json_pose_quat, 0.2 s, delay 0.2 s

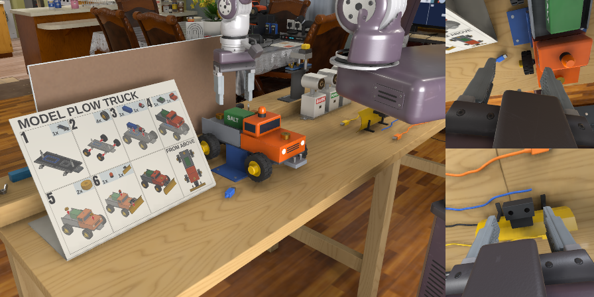R 464 -281 896, 0 0 -100, -35 94 0, 69. L 350 342 1027, 1 1 -100, 0 -100 -1, 70. Base. Camera -576 747 1329, 85 -34 -40, -38 -93 -2
{"right": {"position": [0.464, -0.281, 0.896], "rotation": [0.002, -0.176, 0.984, -0.001], "gripper": 0.069}, "left": {"position": [0.350, 0.342, 1.027], "rotation": [0.003, -1.000, -0.001, -0.004], "gripper": 0.070}, "base": [0.000, 0.000, 0.000]}

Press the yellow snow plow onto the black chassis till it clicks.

{"right": {"position": [0.463, -0.282, 0.865], "rotation": [0.003, -0.176, 0.984, -0.002]}, "left": {"position": [0.351, 0.342, 1.027]}}
